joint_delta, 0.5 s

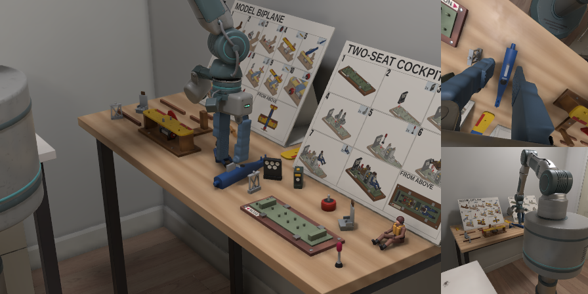R joints 35 60 95 -6 31 -28, 474 -325 64, -11 1 -99, 2 100 0, 38. Torso joints 337. Base. Camera -646 -1339 726, 68 62 -39, 66 -75 -4

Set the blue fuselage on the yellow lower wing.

R501540481496479504500
